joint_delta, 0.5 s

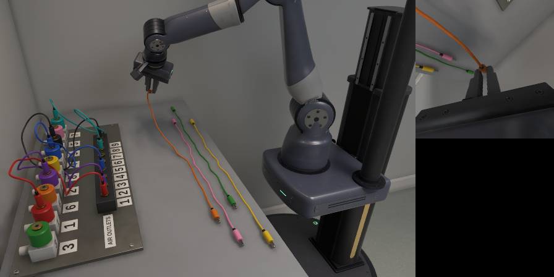R joints 20 26 82 -33 62 -68, 486 -274 131, 4 -53 -84, 86 -40 30, 11. Torso joints 354. Base. Camera 625 751 498, -27 -84 -48, -95 31 0

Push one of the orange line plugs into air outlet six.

R460471399688570701489 B500500500
